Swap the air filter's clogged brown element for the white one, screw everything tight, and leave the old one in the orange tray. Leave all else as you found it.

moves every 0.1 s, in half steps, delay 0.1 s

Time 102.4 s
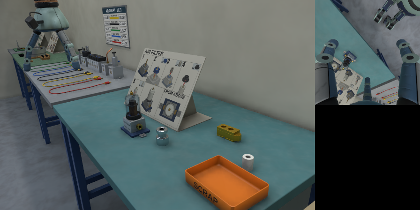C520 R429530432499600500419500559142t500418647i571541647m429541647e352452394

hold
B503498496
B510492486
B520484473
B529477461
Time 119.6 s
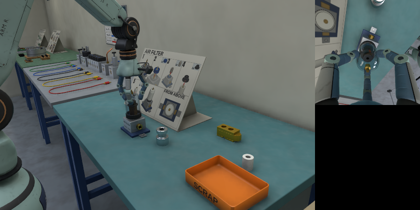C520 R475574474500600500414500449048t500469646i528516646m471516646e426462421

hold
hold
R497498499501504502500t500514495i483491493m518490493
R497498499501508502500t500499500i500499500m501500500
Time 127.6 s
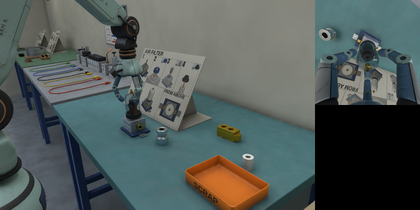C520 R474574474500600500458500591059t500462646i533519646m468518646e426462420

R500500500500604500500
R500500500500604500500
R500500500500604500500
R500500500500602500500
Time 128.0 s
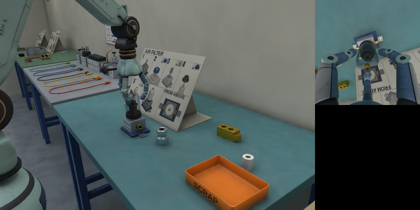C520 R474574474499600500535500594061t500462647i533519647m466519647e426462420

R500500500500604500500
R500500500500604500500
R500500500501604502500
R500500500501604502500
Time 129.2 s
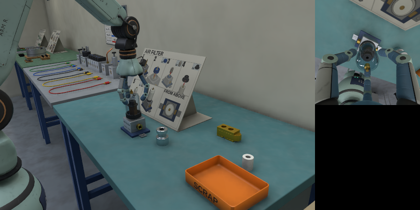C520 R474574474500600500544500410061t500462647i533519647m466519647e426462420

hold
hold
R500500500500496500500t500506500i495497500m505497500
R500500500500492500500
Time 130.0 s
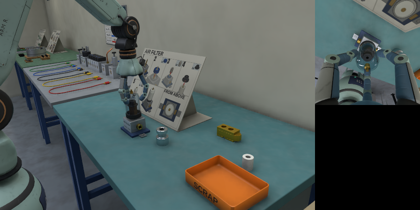C520 R474574474500600500558500418052t500466647i529517647m469517647e426462420

R500500500500400500500t500529487i467480480m535481480
R499498498500398500500i468480481m534481481
R499498498500400500500
R500498500500398500500m532481482
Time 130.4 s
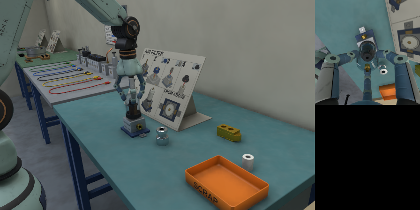C520 R474574474499600500595501470048t500468646i527517646m472516646e426462420

R500498500500398500500
R500498500500398500500
R500498500502398499500
R502498499502398499500
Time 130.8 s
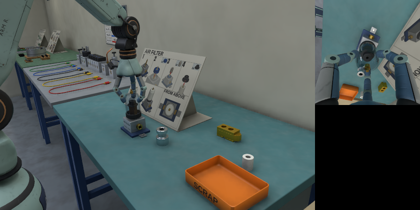C520 R474574474499600500584501554048t500468646i527517646m472516646e426462421

R502498499499398498500
R500498500499400498500
R500498500500400500500
R502498499500398500500
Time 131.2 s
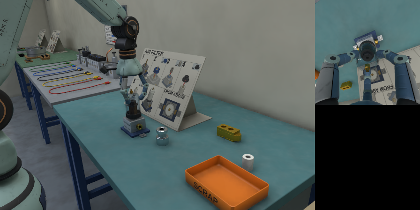C520 R474574474499600500523500597048t500468646i527517646m472516646e426462420

R502498499500398500500
R500498500502400499500
R500498500502398499500i469479481
R500498500500398500500
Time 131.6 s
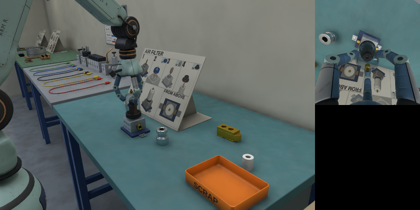C520 R474574474499600500448499586048t500468646i527517646m472517646e426462420

R501498502500400500500
R501498502500398500500
R500498500502398499500
R500496500502400499500
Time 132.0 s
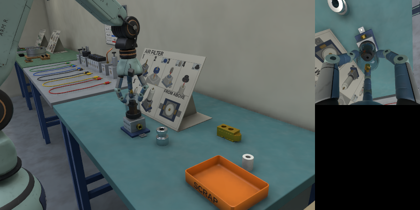C520 R474574474499600500403499525048t500468646i527517646m472517646e426462420

R500496500500398500500
R500496500500404500500
R500496500500426500500
R500496500500452500500
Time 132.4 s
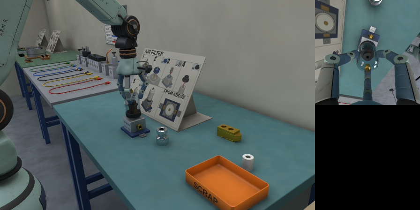C520 R474573474499600500411499454048t500468646i527516646m472517646e426462420

R500498500500478500500
hold
hold
R500472500500514500500
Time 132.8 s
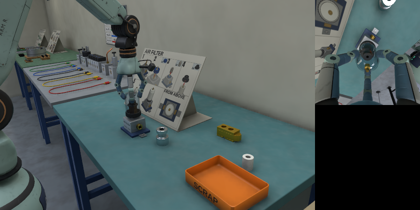C520 R474573474499600500419499441048t500468646i527516646m472517646e426462420

R500442500500534500500
R497422499500564500500
R494420502500590500500
R485430518500598500500
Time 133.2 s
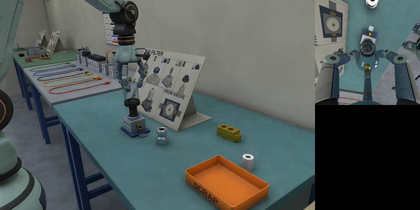C520 R474562474499600500406499465048t500468646i527516646m472517646e422459416

R471450536501598502500i469479481m531479482
R454480553499602503500
R444504563499606503500
R442514568500608500500
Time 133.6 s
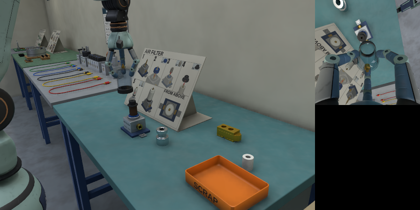C520 R466551483499600500412500548048t500468646i527516646m472517646e419458416

R443522566500610500500
R453542552501610502500
R469566537503610501500
R485582518503612501500
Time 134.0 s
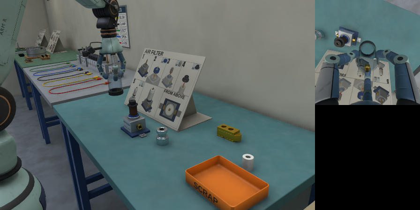C520 R455559496500600499476501597048t500468646i527516646m472517646e419461423

R496590506501612502500
R500588500501606502500
R500582500500596500500
R499564498500560500500
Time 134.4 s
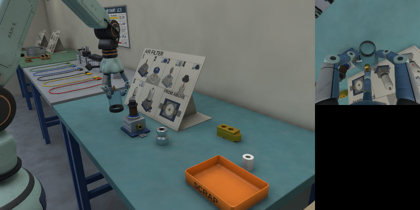C520 R454578497499600499555501584048t500468646i527516646m472517646e423465431

R502546499502524499500
R502524499502506499500
hold
hold
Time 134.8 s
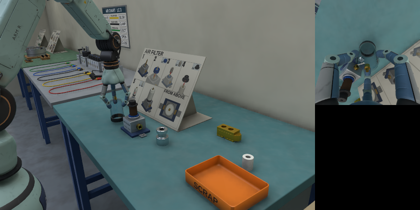C520 R454587497499600500570501571048t500468646i527516646m472517646e425469436

Ri470478482
hold
R500502500
R500504500
R500508500
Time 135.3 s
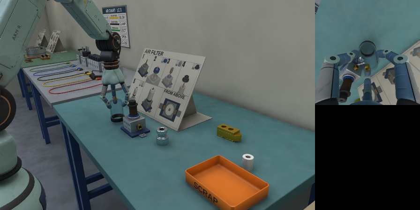C520 R454587497499600500570500572048t500468646i527516646m472517646e425469436

R500510500
R500510500
R500508500
R500508500
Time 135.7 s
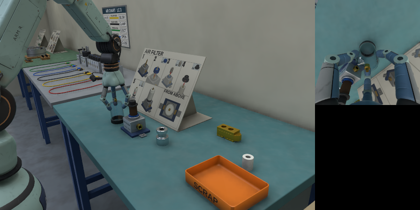C520 R454589497499600500570501572048t500468646i527516646m472517646e426470437

R500508500
R500500500
hold
hold
hold
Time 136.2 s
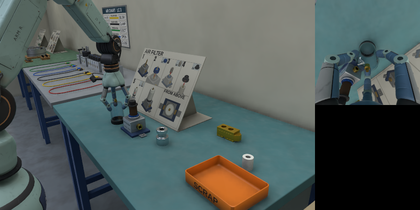C520 R454590497499600500570501572048t500468646i528516646m472517646e426470437

hold
Rm530478482
Rt500524490i473481485m527481486
R497500499t500510497i488491496m512492496
Rt500499500i501500500m500501500
Rt500497500i502501500m498502500
Rt500496500i504502500m496502500
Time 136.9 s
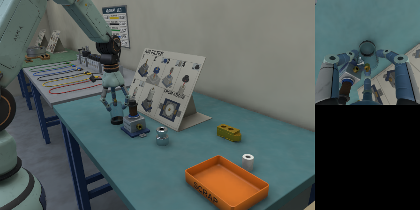C520 R454589497499600500570500572051t500466646i529517647m471517646e426470437

Rt500493500i506504500m494503500
Ri507504500m494503500
Ri504503500m496502500
R500498500t500499500i502501500
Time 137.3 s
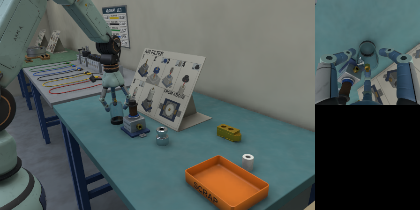C520 R454590497499600500570500572064t500460646i535520646m465520646e426470437

R500476500
R500448500
R500428500
R500420500
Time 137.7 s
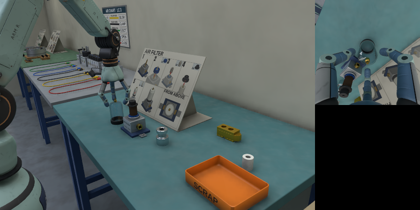C520 R454582497500600500570500572066t500459646i536521646m465521646e425468434

R500442500
R500478500
R500498500
hold
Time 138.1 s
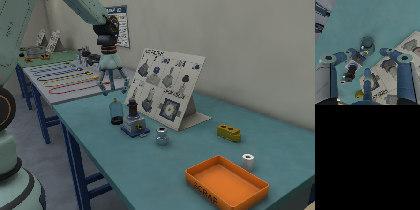C520 R454572497500600500570500572066t500459646i536521646m464521646e422464429

R500500500500504500500t500503500i497498500m503498500
R507492491500532500500t500512500i490494500m510494500
R518480480500570500500i490494500
R524476474500590500500t500512500i490494500m510494500
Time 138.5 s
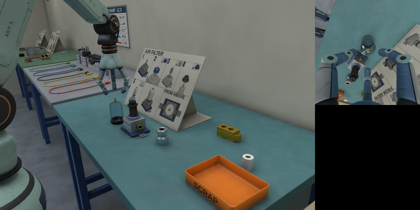C520 R455571496500600500581500558054t500466647i531518647m469518646e422464429

R526476471500598500500t500502500i498499500m502499500
R526480471498598501500t500509497i488493496m511493496
R527484469498596501500t500504500i496498500m504498500
R528490466500598500500
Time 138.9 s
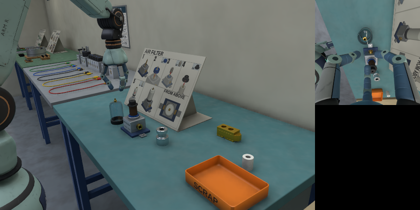C520 R461566490499600500599501488034t500475645i522512645m478512645e422462424

R530494466500598500500t500499501i500500501m500500501
R530496466500600500500t500511495i485491493m514492493
R530500466500598500500t500503499i496498499m503498499
R531500467498598501500t500510497i488493495m511493495
